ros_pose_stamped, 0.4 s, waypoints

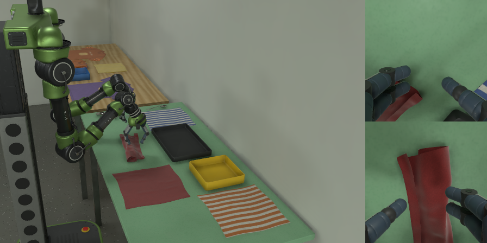R 428 -68 80, -10 1 -99, -99 7 10, 50, tips 0 -34 145, 12 33 147, -12 33 147. L 446 203 83, -3 -2 -100, 87 49 -3, 40, tips 0 29 145, 12 -28 147, -12 -28 147. Base. Camera 84 -1785 1014, 30 86 -43, 95 -31 3
right_pose: {position: {x: 0.4283, y: -0.0684, z: 0.0799}, orientation: {x: 0.681, y: -0.731, z: -0.037, w: 0.035}}
right_gripper: {position: 0.0497}
right_thumb: {thumb_x: 0.0000, thumb_y: -0.0340, thumb_z: 0.1455}
right_index: {index_x: 0.0115, index_y: 0.0328, index_z: 0.1467}
right_middle: {middle_x: -0.0115, middle_y: 0.0327, middle_z: 0.1467}
left_pose: {position: {x: 0.4458, y: 0.2035, z: 0.0831}, orientation: {x: -0.505, y: -0.863, z: 0.014, w: 0.008}}
left_gripper: {position: 0.0398}
left_thumb: {thumb_x: 0.0000, thumb_y: 0.0290, thumb_z: 0.1453}
left_index: {index_x: 0.0115, index_y: -0.0280, index_z: 0.1466}
left_middle: {middle_x: -0.0115, middle_y: -0.0279, middle_z: 0.1468}
base: {forward: 0.0000, left: 0.0000, turn_left: 0.000}

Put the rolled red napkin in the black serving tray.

right_pose: {position: {x: 0.4111, y: -0.0346, z: 0.0707}, orientation: {x: 0.687, y: -0.727, z: -0.013, w: 0.013}}
right_gripper: {position: 0.0521}
right_thumb: {thumb_x: 0.0000, thumb_y: -0.0348, thumb_z: 0.1455}
right_index: {index_x: 0.0115, index_y: 0.0340, index_z: 0.1468}
right_middle: {middle_x: -0.0115, middle_y: 0.0336, middle_z: 0.1467}
left_pose: {position: {x: 0.4331, y: 0.2969, z: 0.0796}, orientation: {x: -0.254, y: -0.967, z: -0.003, w: 0.000}}
left_gripper: {position: 0.0392}
left_thumb: {thumb_x: 0.0000, thumb_y: 0.0286, thumb_z: 0.1453}
left_index: {index_x: 0.0115, index_y: -0.0281, index_z: 0.1465}
left_middle: {middle_x: -0.0115, middle_y: -0.0274, middle_z: 0.1467}
base: {forward: 0.0001, left: 0.0000, turn_left: 0.000}
